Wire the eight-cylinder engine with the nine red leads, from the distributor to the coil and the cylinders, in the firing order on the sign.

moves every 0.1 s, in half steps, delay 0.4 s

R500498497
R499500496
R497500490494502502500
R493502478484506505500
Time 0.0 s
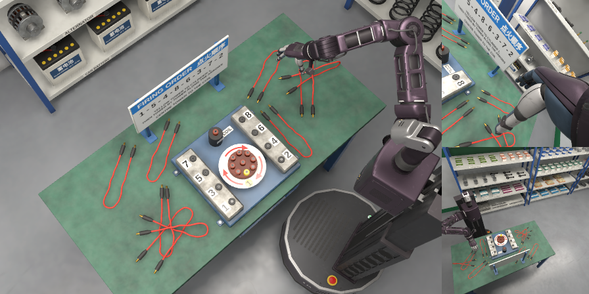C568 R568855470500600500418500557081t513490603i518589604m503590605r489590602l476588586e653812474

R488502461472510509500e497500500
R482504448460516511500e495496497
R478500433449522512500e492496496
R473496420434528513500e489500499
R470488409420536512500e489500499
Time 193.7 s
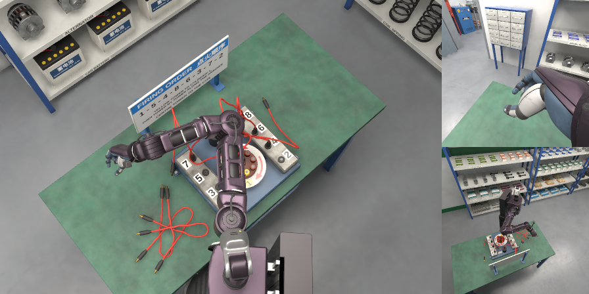C568 R422858374462581455430507571015t513520604i513558605m505536562r492534555l482533549e513845405

Re500496500
Re502498498
Re502498498
Re502498500
Re502498498
Re500500498
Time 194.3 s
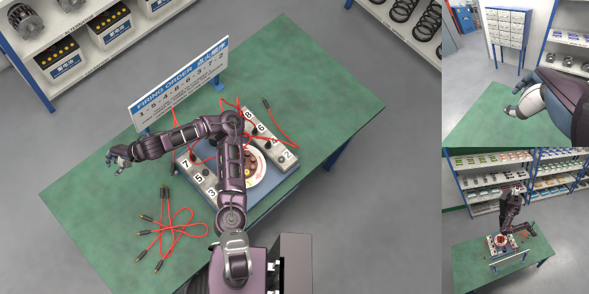C568 R422858374462581455430507571015t513520604i513558605m505536562r492534555l482533549e513844405

hold
hold
R516500516501502490500
R532502534502502482500
R541508543503504476500
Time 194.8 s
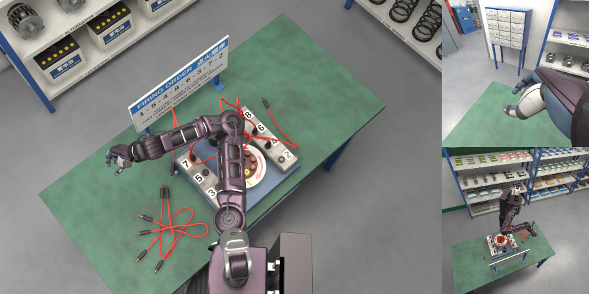C568 R422858374462581455430507571015t513520604i513558605m505536562r492534555l482533549e513844405

R540514541503502476500
R538518541503502476500
R536522540503502474500e521492496
R539546545504502466500
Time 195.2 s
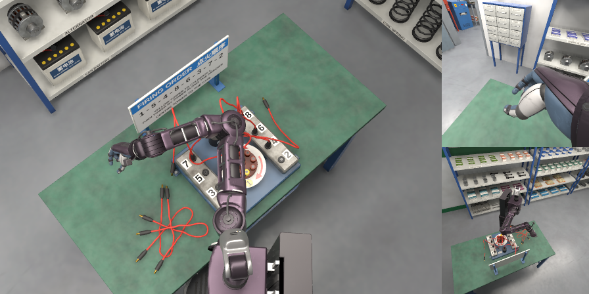C568 R426859379467584456431511572015t513520604i513558605m505536562r492534555l482533549e516844405

R543578549503502456500
R543606549502500450500e502476496
R539618547500498448500e490476497
R528608536499496456500e478488499
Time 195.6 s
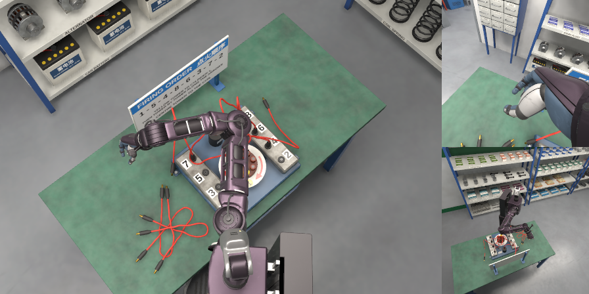C568 R433863387481589458435521573015t513520604i513558605m505536562r492534555l482533549e519843405

R521592527500496466500e474504501
R518576520499498472500e474510501
R516568516499498476500e474514501
R514560514499496478500
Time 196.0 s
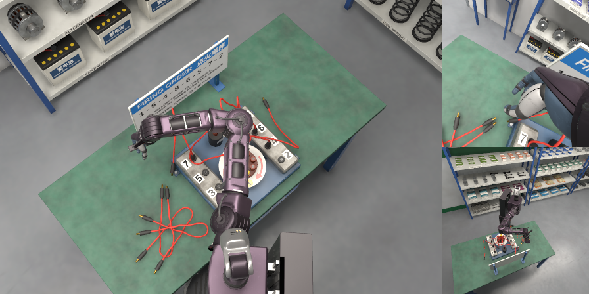C568 R442882397510590458444540573015t513520604i513558605m505536562r492534555l482533549e518839405

R513554512498496482500
R511550511498496484500
R511548511498496484500
R511548511498496482500
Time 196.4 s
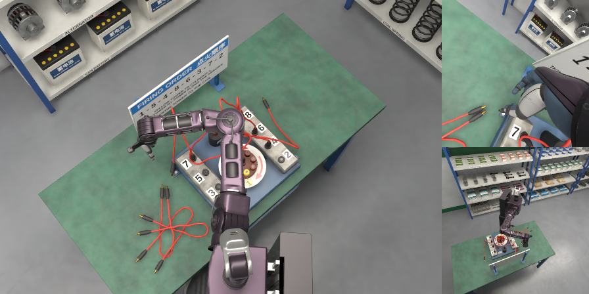C568 R446897401527587458451550572015t513520604i513558605m505536562r492534555l482533549e513842405

R515564510499496478500e433432488
R519576508497492475500e425442485
R532584504496494479500
R536568500498496486500
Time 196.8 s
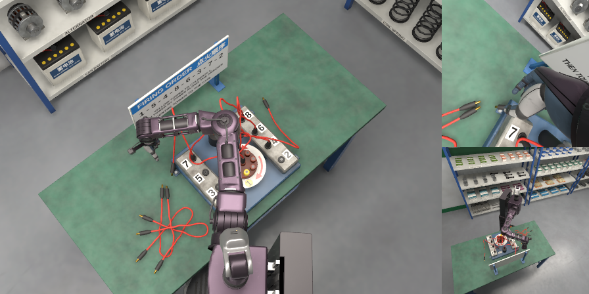C568 R449906404536583457454556569015t513520604i513558605m505536562r492534555l482533549e510843405

R527540497
R515516496
hold
R500500498500500498500
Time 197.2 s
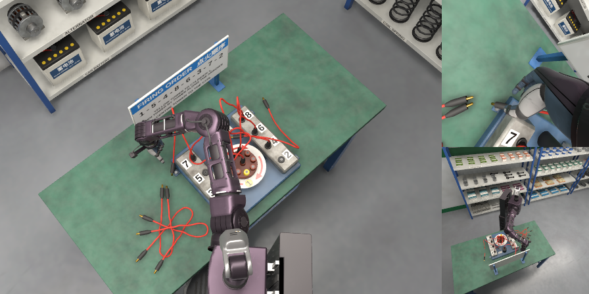C568 R453920405550575457461564566015t513520604i513558605m505536562r492534555l482533549e499836403

hold
hold
hold
R507508489502498500500
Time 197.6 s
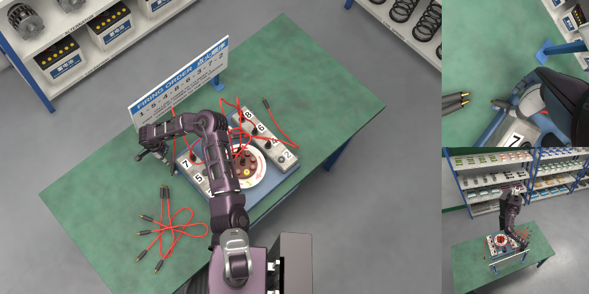C568 R456923405551575457461564566015t513520604i513558605m505536562r492534555l482533549e499837403

R514520482504496500500
R522528480506496501500
R524526485504496500500t500501500l500499501
R525518491t500506499i500496499l501500500
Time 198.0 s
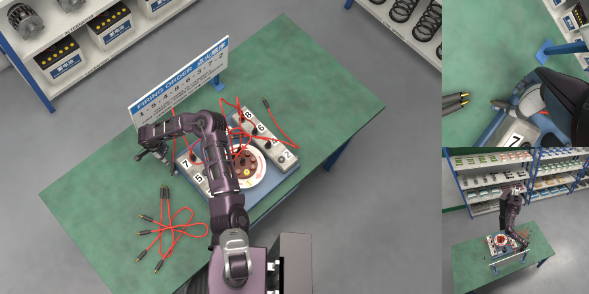C568 R456923405551574457462565566015t513520604i513558605m505536562r492534555l482533549e498837403

R523512497t500502500i500498500
R514504500502500500500t500505499i500496499
R506502499t501509498i501492498m500500498r500500498l500500498
Rt500502500i500499500m500501500r500499500l500499500
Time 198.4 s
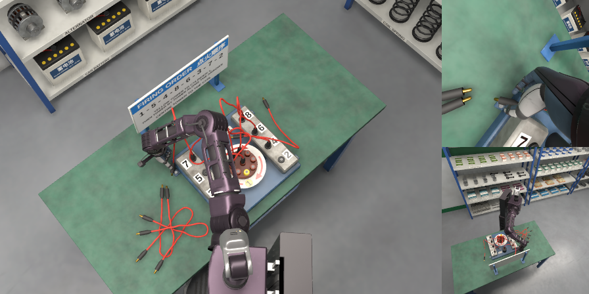C568 R460928402553575461460563567014t513520604i513558605m505536562r492534555l482533550e501839403

Rt500505499i500496499m500500498r500500499l500500499
Rt501509497i501490497m500500497r500500498l500500498
Rt501512496i502488496
Ri502489497m500500497r500500498
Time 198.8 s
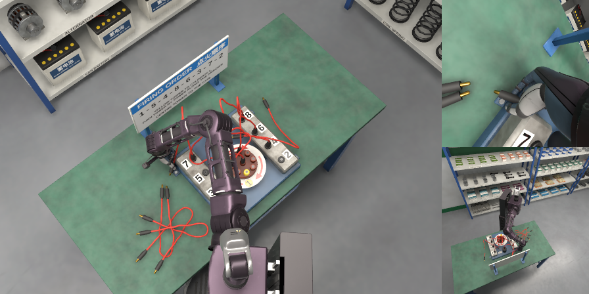C568 R462930402552576461460562567005t513527603i513553604m505536561r492534554l482533549e503840404

Rm500500497r500500498l501501498
Rr500500498
Rt501511497i501489497m500500497r500500498l500501498
Rr500500498l500500498
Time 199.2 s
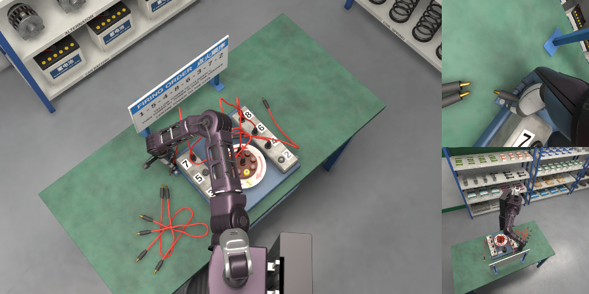C568 R462930402552576461460562567003t513529603i513552604m505537558r492534553l482533547e503840404

hold
Rt501510497i502490497
Rt500504499i501495499m500500502r500500502l500500501
Rt500497500i500501500m500500504r500500503l500499505
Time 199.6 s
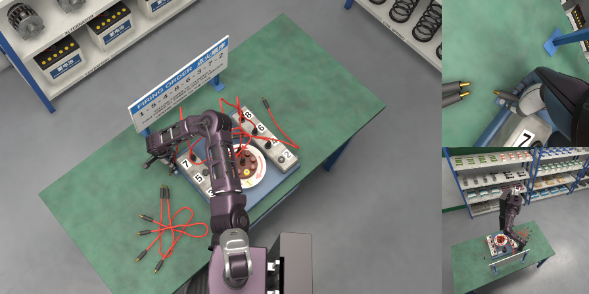C568 R462930402553576461460562567003t513528603i513552604m506537555r492534550l482534545e503840404

R498498496t499495501i499503501m500499505l500499504
R496498496t500503499i500497499m500500506r500500504l500499504
Rt501511497i502490497m500500502r500501501l500500501
Rt501516495i502485495m500501498r500501498l500501498
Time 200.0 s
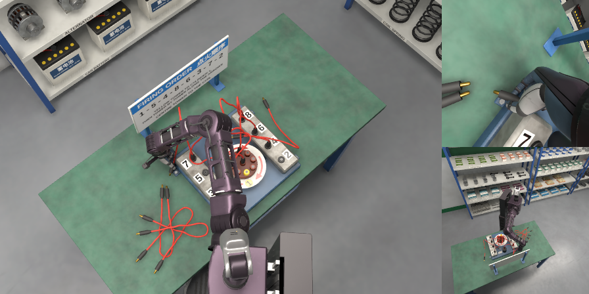C568 R462930402553576461460562567004t513528604i513552605m506537555r492534550l482534545e503840404

Rt501509498i501491498m500500497l501500498
Rt500504499i500496499m500500497l501501498
Rm500500497r500500498l500500498
Rt501506499i501495499
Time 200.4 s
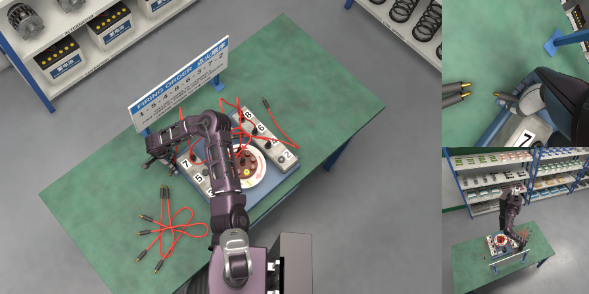C568 R462930402553576461460562567003t513528603i513552605m506536560r492534553l482533549e502839404

Rl500500498
hold
Ri501494498m500501499r499501499l500501499
hold
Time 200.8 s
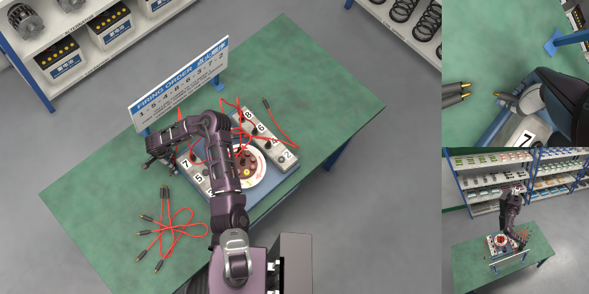C568 R462929402553576461460562567004t513528604i513552605m506537556r492534550l482534546e502839404

R500484498t501511497i502489497
R500462498t501513496i502487496m500500499r500501499
R500436500500496500500l500501499e522476501
R500412502504490498500t501514495m500500499r500501499e511436491
